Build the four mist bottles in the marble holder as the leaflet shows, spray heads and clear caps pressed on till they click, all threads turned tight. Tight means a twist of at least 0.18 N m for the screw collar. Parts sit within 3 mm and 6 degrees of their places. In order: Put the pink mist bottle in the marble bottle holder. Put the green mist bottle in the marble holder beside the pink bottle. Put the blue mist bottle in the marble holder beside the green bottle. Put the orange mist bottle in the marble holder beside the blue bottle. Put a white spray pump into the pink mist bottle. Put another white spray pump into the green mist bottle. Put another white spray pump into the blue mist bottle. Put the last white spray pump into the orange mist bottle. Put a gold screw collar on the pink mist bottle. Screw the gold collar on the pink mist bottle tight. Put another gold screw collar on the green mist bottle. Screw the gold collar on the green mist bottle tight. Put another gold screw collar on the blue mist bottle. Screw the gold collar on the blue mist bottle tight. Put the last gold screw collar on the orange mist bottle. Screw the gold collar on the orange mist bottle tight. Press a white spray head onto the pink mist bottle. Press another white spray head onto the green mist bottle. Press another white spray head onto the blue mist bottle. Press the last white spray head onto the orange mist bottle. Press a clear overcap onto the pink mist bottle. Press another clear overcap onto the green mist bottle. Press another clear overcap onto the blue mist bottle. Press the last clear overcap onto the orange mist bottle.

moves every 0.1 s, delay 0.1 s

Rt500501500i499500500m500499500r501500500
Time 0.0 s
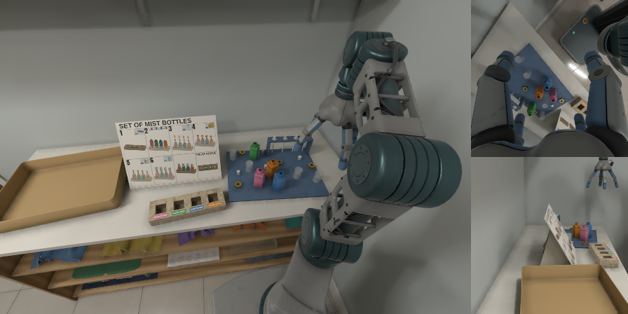C545 R571597362500600500401500483160t500407658i593500658m500593658r407500658e556552294

R496501502500502500500t500512500i488500500m500488500r512500500
R489503506500505500500
R478511512500509500500t500511499i489500499m500489499r511500499
R468523517500512500500t500511499i490500499m500490499r510500499
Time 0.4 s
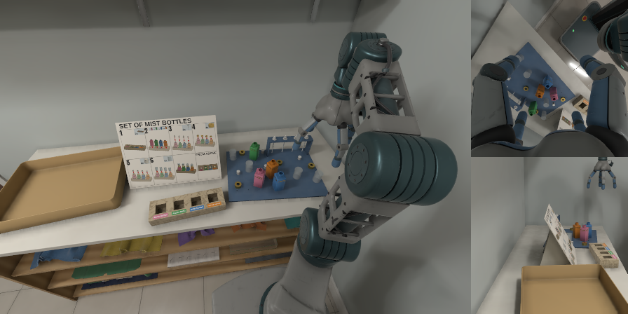C545 R566600364500600500400500491143t500419658i581500658m500581658r419500658e554552295

R463530520500513500500t500512500i489500500m500489500r511500500
R461532521500513500500t500513500i488500500m500488500r512500500
R461532521500513500500t500513500i488500500m500488500r512500500
R460532521500513500500t500512500i488500500m500488500r512500500
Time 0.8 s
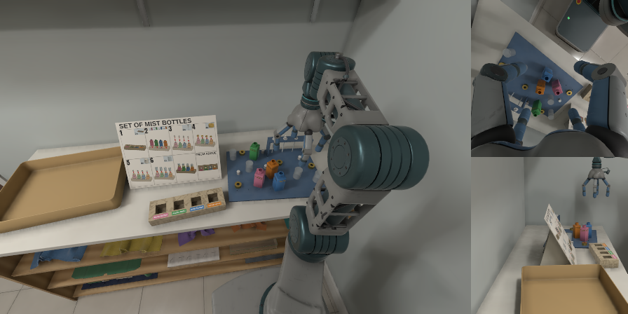C545 R550613373500600500401500510113t500436657i568500658m500568658r432500658e549552302

R461532521501514500500t500512500i488500500m500488500r512500500
R462532520501514500500t500512500i488500500m500488500r512500500
R465535519501513500500t500512500i488500500m500488500r512500500
R470539516500511501500t500512500i488500500m500488500r512500500
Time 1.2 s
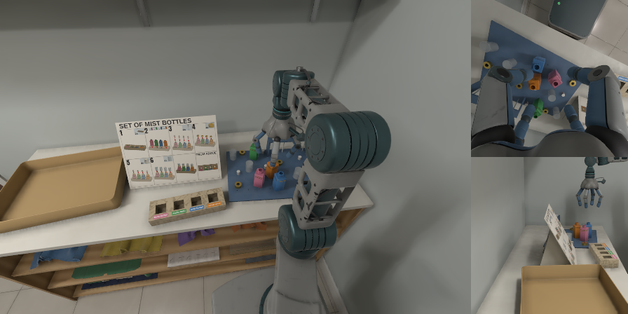C545 R534627382501600499405501530083t500451657i554500658m500554658r446500658e542552312

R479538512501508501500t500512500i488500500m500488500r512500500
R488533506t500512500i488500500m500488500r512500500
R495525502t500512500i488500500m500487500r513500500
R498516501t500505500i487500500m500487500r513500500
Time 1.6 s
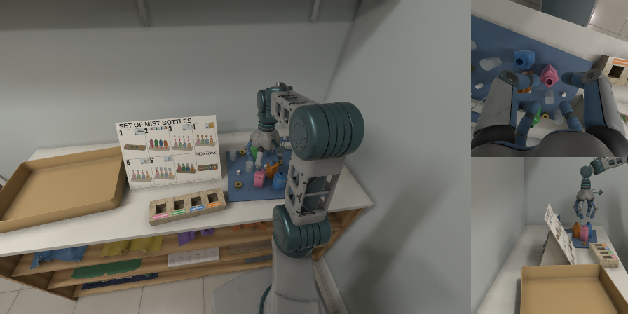C545 R528640385500600500407500537057t500464658i541500658m500541658r459500658e539553317

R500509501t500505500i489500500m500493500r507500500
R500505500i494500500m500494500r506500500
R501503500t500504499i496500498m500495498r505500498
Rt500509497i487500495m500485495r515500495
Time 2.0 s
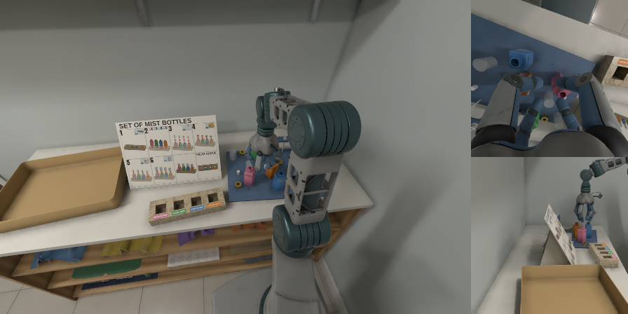C545 R528644386500600500407500537039t500471657i529500657m500530657r470500657e539553319

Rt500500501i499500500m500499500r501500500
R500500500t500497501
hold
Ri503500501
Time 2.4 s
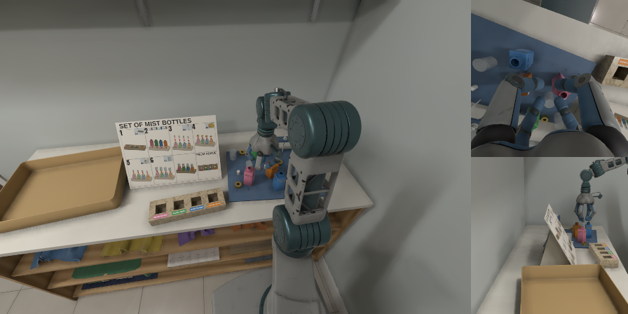C545 R528645386500600500407500537037t500472657i527500657m500528657r472500657e539553319

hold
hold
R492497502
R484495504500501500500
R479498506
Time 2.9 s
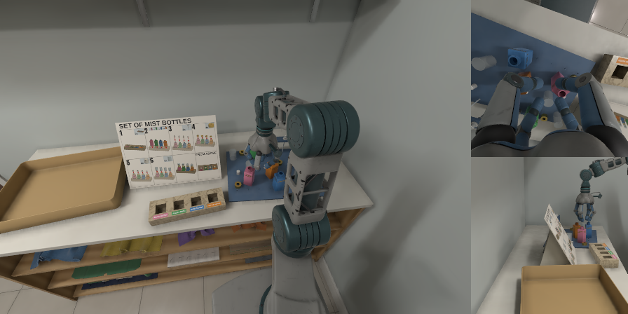C545 R526644386500600500407500537038t500471657i528500657m500528657r472500657e538553319

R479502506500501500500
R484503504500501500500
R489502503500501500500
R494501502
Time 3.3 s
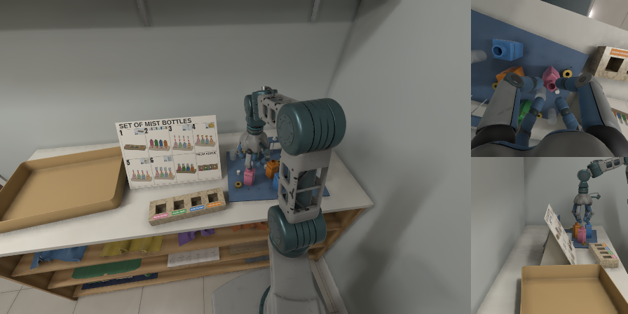C545 R518644389500600500408500539038t500471657i528500657m500528657r472500657e534554323

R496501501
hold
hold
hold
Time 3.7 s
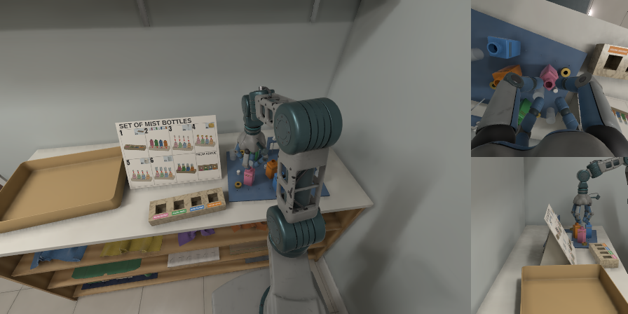C545 R517644389500600500408500539038t500471657i528500657m500528657r472500657e533554323

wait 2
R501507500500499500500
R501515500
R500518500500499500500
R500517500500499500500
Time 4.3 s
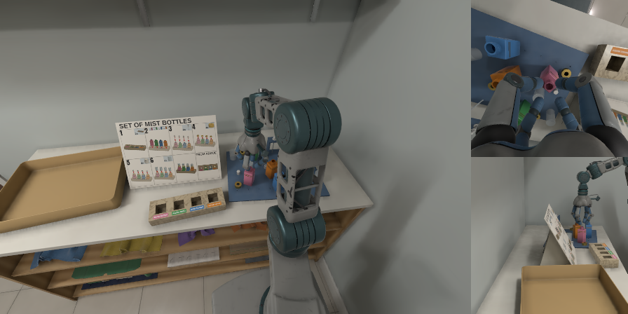C545 R517649389500600500407500538038t500471657i528500657m500528657r472500657e533555325

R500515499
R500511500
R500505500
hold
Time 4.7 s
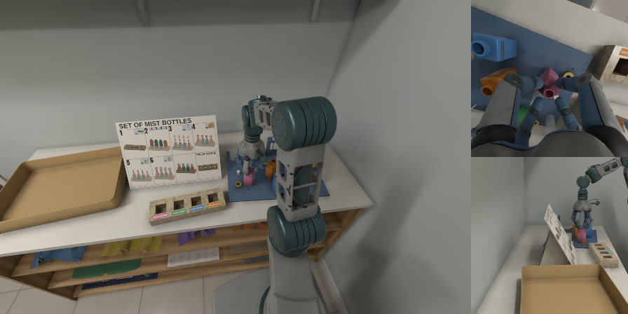C545 R517654389500600500407500537038t500471657i528500657m500528657r472500657e532556327

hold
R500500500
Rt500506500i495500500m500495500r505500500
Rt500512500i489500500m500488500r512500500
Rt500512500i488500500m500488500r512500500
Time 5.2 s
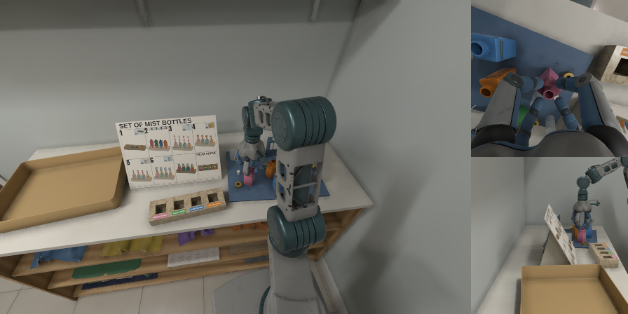C545 R517654389500600500407500537033t500474657i526500657m500526657r474500657e532556327

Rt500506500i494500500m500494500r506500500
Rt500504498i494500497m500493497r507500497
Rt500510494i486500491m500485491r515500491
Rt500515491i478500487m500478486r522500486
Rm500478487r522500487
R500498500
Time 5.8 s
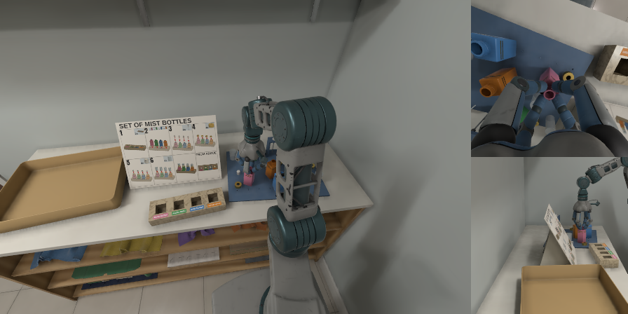C545 R517654389500600500407500537020t500481657i519500657m500520657r480500657e532556327

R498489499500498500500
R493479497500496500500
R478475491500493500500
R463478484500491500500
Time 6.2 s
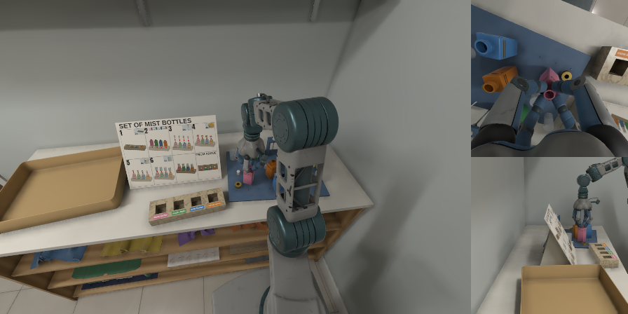C545 R515649388500600500406500534020t500481657i519500657m500520657r480500657e532554323

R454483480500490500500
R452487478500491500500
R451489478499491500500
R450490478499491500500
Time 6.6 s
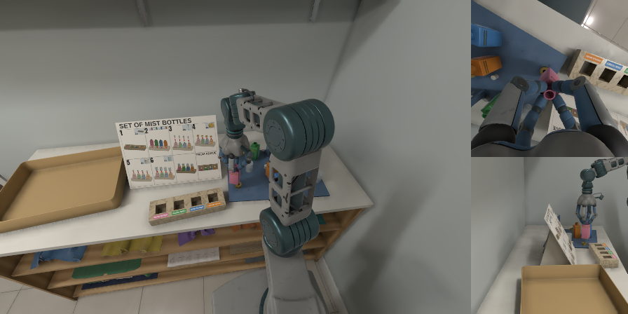C545 R495641380500600500402500520020t500481657i519500657m500520657r480500657e525553318

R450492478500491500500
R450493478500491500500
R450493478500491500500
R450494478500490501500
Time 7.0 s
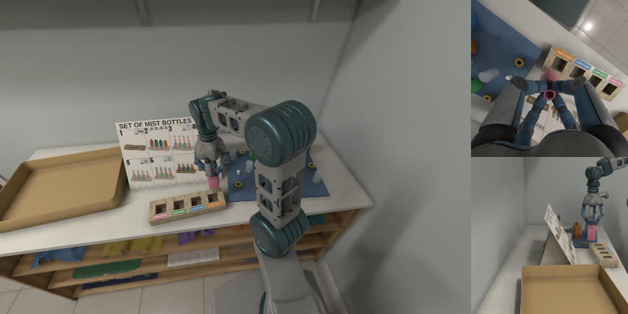C545 R474638370501600500400501507020t500481657i519500657m500520657r480500657e516554316

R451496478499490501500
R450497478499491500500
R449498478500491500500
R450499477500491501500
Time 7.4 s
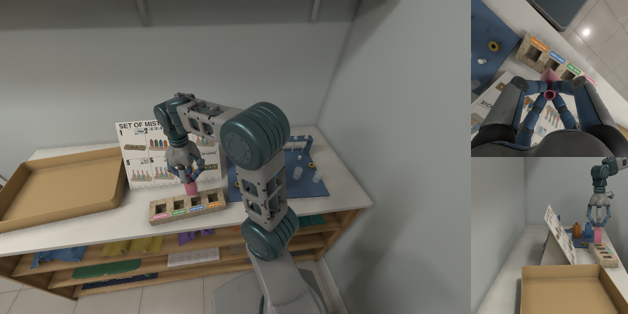C545 R452636361501600500400501493020t500481657i519500657m500520657r480500657e503555316

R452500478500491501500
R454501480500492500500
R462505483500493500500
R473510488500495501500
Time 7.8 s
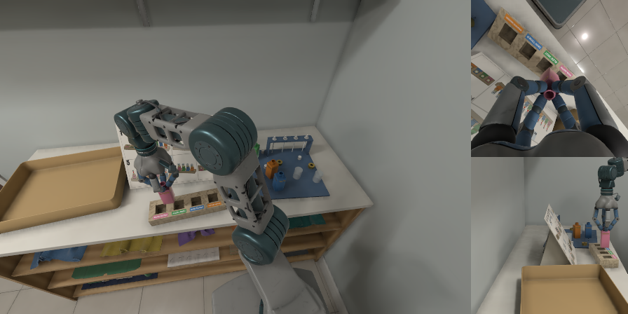C545 R432636352501600500402501480020t500481657i519500657m500520657r480500657e490558316

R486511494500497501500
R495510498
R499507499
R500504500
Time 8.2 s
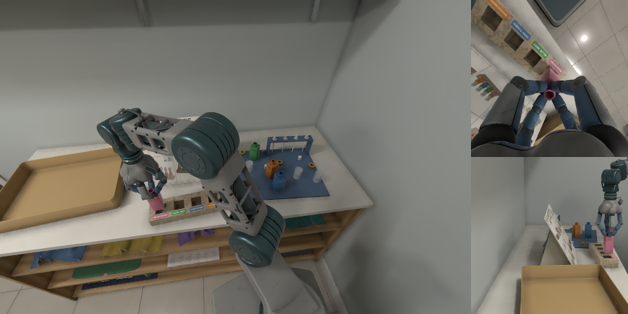C545 R426640350501600500403501477020t500481657i519500657m500520657r480500657e487559316

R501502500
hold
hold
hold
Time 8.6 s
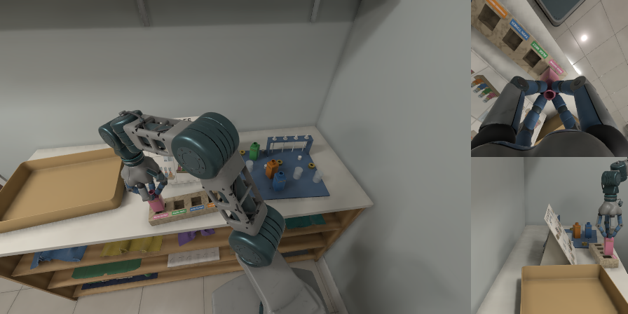C545 R426642350500600500403500477020t500481657i519500657m500520657r480500657e487559316

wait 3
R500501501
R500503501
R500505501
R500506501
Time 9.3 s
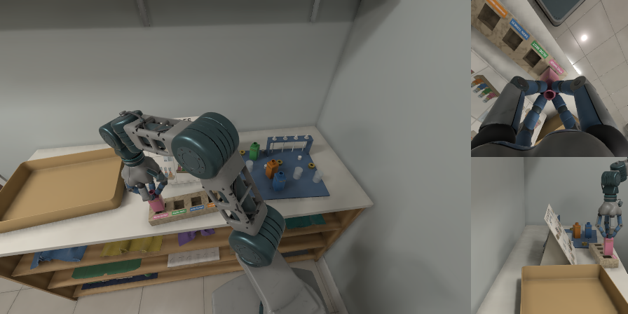C545 R426643350500600500403500477020t500481657i519500657m500520657r480500657e487560316

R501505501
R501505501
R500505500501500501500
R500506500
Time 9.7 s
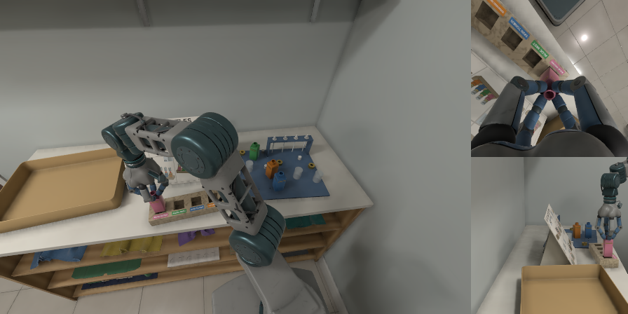C545 R426645351500600500403500477020t500481657i519500657m500520657r480500657e486560317

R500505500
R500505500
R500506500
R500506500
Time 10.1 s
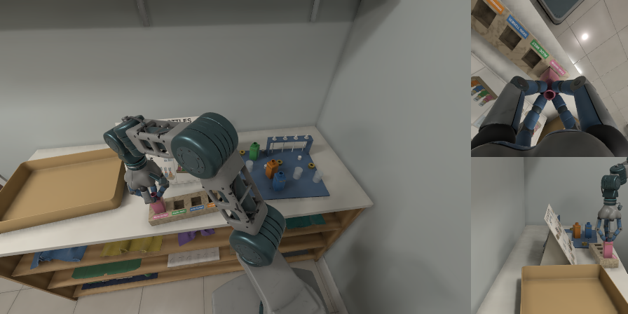C545 R426647351500600500403500477020t500481657i519500657m500520657r480500657e486560317

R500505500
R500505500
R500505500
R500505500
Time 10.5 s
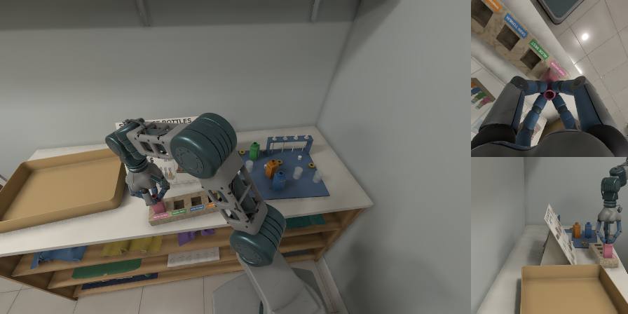C545 R426650351500600500403500477020t500481657i519500657m500520657r480500657e486561317

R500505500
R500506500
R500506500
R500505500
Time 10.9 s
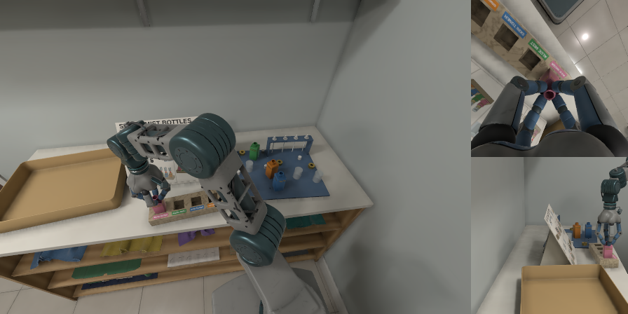C545 R426652351500600500403500477020t500481657i519500657m500520657r480500657e485561317

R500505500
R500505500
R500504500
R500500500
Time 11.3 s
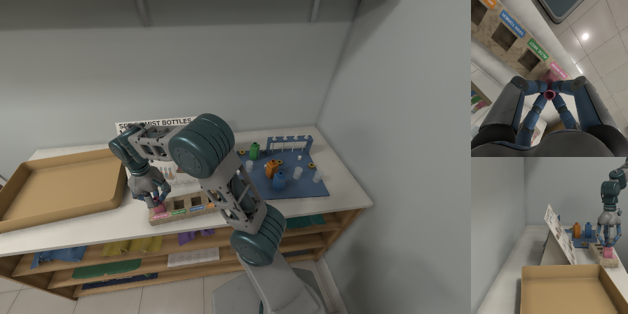C545 R426653351499600500403499477020t500481657i519500657m500520657r480500657e485561318

hold
hold
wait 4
Rt500511494i483500490m500482490r518500490
Rt500502498i495500496m500494496r506500496
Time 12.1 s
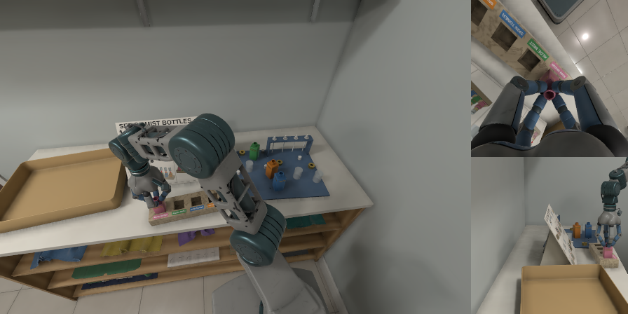C545 R426653351499600500403500477020t500481657i519500657m500520657r480500657e485561318

Rt500493500i506500500m500506500r494500500
Rt500491501i509500501m500509501r491500501
Rt500491501i510500501m500510501r490500501
Ri506500501m500505501r495500501
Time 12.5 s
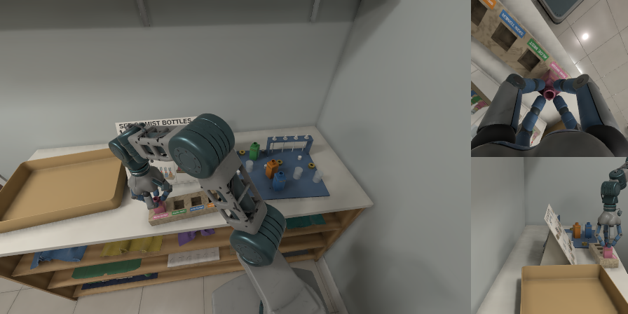C545 R426653351499600500403500477035t500472657i527500657m500527658r473500658e485561318

Rt500499500i502500500
hold
R501492501
R503480503499501500500
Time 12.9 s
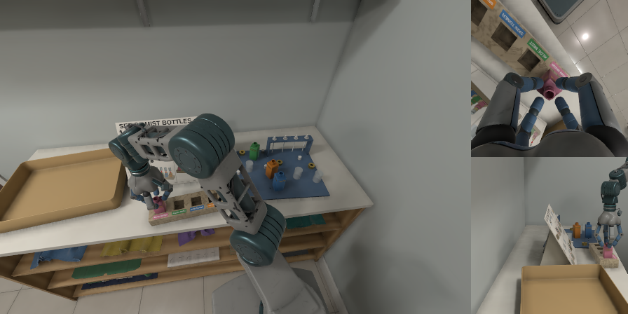C545 R426652351499600500403500477038t500471657i529500657m500529658r471500658e485561317

R516478512499504500500
R532485525500507500500
R542490534500509500500
R544491536500509499500
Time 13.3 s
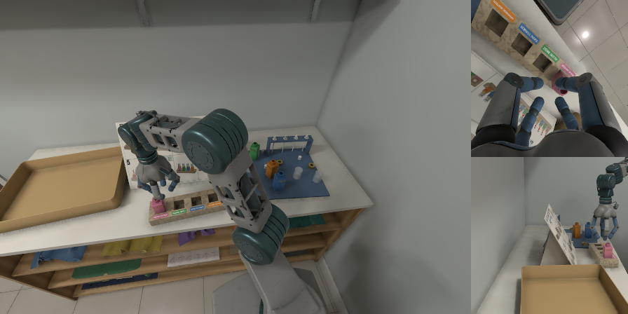C545 R438645360499600500401499485038t500471657i529500657m500529658r471500658e494558319

R545491537500509499500
R547491539500510500500
R551491542500511500500
R552491543500511500500
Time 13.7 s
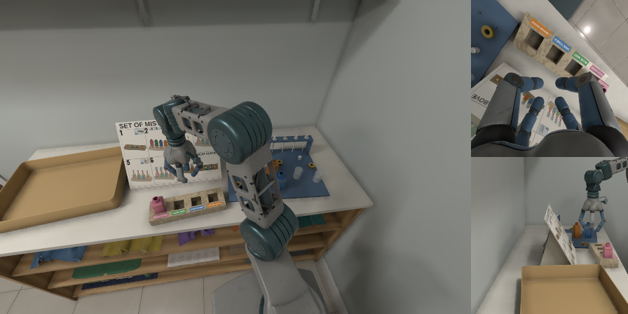C545 R455642374499600500400499498038t500471657i529500657m500529658r471500658e502557323

R552493543500511499500
R553494544500511499500
R553496544500511500500
R553497544500511500500
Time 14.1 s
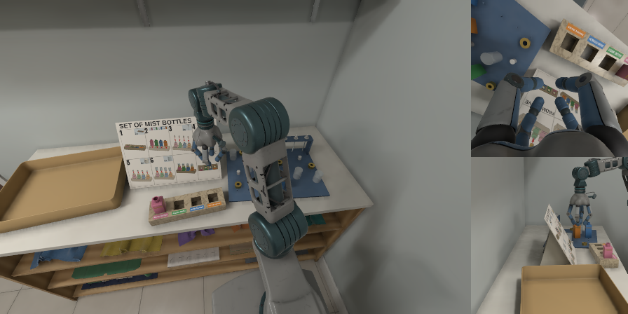C545 R481638394500600500401500516038t500471657i529500657m500529658r471500658e514559332

R553498543500511500500
R552500543501511499500
R550501541501510499500
R546502538501509500500
